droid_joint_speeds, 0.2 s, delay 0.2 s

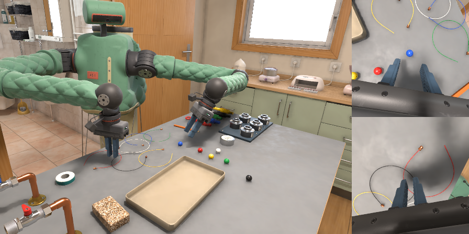R joints 91 7 -93 91 -89 87 -82, 706 225 38, 0 0 -100, -24 -97 0, 13. L joints -45 80 48 124 106 -75 -47, 539 497 60, 15 -47 -87, -95 -31 0, 44. Torso joints 515. Camera 1426 463 459, -94 -3 -35, -4 100 4

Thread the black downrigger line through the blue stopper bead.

[0.01, -0.05, 0.00, 0.05, 0.00, 0.01, 1.28, 0.88, 0.00, 0.00, 0.00, 0.00, 0.00, 0.00, 0.00, 0.60, 0.000]
